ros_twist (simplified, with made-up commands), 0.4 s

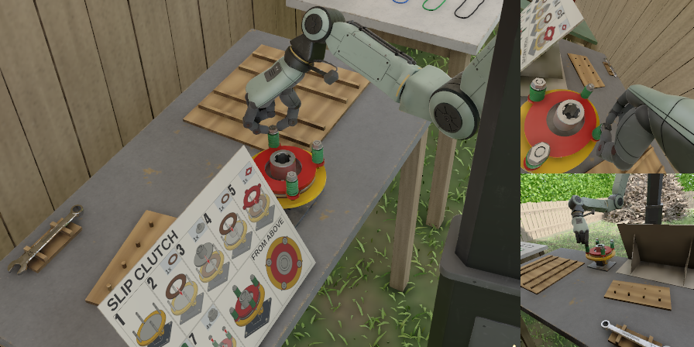R 223 554 145, 0 0 -100, -55 84 0, 7, tips 22 37 129, 24 72 131, 8 53 79, -13 50 70. Base. Camera -866 82 1149, 66 31 -69, 37 -93 -6

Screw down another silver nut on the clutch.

twist: {linear: {x: 0.004, y: -0.003, z: -0.001}, angular: {x: 0.01, y: 0.00, z: -1.02}}
gripper: {position: 0.000}
thumb: {thumb_x: 0.000, thumb_y: 0.000, thumb_z: 0.000}
index: {index_x: 0.000, index_y: 0.000, index_z: 0.000}
middle: {middle_x: 0.000, middle_y: 0.001, middle_z: -0.005}
ring: {ring_x: 0.000, ring_y: 0.003, ring_z: -0.007}
cmd_vel: {linear: {x: 0.000, y: 0.000}, angular: {z: 0.000}}
